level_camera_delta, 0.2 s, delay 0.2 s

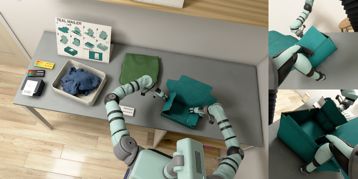R 515 1470 511, 3 100 -2, -91 4 42, 75, tips 14 -8 102, 18 77 105, 4 81 105. L 256 1417 609, 16 98 -7, -92 18 35, 71, tips 13 2 104, 18 -81 106, 3 -82 105. Base. Camera 1496, 5 90 43, 100 -5 0

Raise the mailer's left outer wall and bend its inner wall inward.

R495510502496500493491t499501501i500494500m500490500 L500500500500500500501t500499501i500500500m500500500 B500500500
